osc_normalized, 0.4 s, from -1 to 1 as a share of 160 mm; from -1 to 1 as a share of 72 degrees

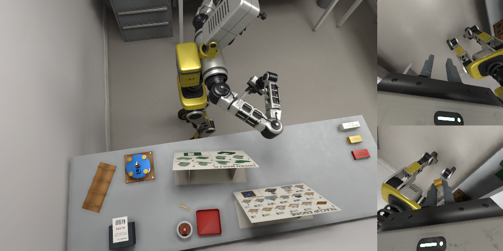R 296 -106 148, -23 23 -95, 68 -65 -33, 16. L 290 201 328, 0 0 -100, -71 -70 0, 31. Base. Camera -196 -726 1329, 7 36 -93, 99 -16 2

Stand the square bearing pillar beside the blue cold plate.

[0.001, 0.001, -0.002, 0.000, 0.000, 0.000, 1.00, 0.000, 0.000, 0.000, 0.000, 0.000, 0.000, 0.44, -0.736, 0.001, -0.001]
